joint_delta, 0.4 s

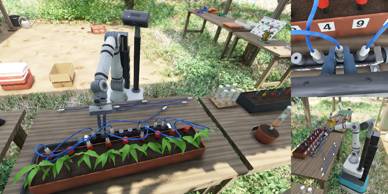R joints 3 3 113 29 22 -40, 626 16 89, 70 15 -70, 24 -97 3, 12. Torso joints 186. Base. Camera 1111 208 726, -77 3 -64, -2 100 6

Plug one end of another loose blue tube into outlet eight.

R500516503506494493488 B500500500
